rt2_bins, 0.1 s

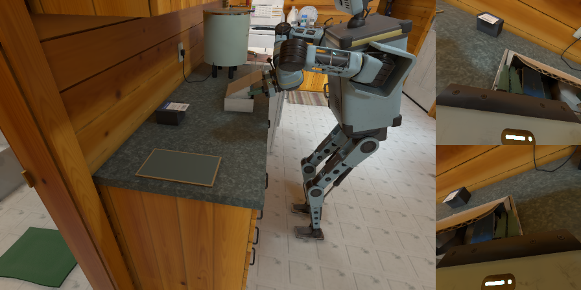R 518 -128 103, 95 2 -30, -1 -99 -11, 2. L 508 73 106, 95 7 -30, 11 -99 11, 2. Base. Camera 510 1249 564, 11 -82 -56, -99 -14 1

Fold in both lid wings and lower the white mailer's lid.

0 128 128 128 128 128 128 223 128 128 128 128 128 128 254 128 128 128
